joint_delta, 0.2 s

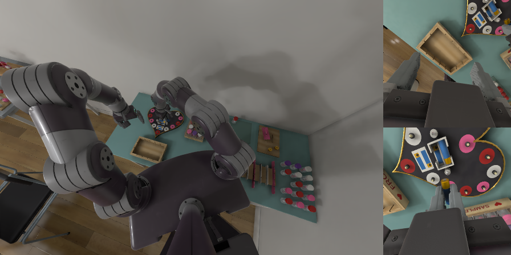R joints -25 56 27 61 -1 38 -21, 497 17 107, -1 -1 -100, 73 -68 0, 13. L joints 0 22 19 106 0 32 0, 426 190 259, 0 0 -100, 0 -100 0, 94. Torso joints 807. Base. Head -17 63. Camera 3 -17 883, 43 -14 -89, -30 -95 0

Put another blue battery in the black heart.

R474630430374510559458487 L500500500500501501499500 B500500500
